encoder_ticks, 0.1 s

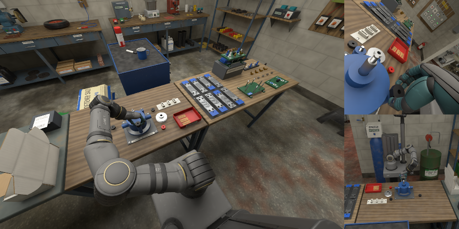R joints 96 -64 95 90 27 93 101, 419 134 132, 0 0 -100, -24 -97 0, 26, tips 14 20 105, 20 58 105, 5 59 106. Torso joints 513. Base. Camera 9 126 660, 56 -28 -78, -45 -89 0
3142,1325,3129,3070,2354,3101,3198,26,14,20,105,20,58,105,5,59,106,513,0,0,2048

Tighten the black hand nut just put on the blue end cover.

3053,1363,3114,3165,2316,2960,3061,32,14,15,105,20,62,105,5,63,106,514,0,0,2048
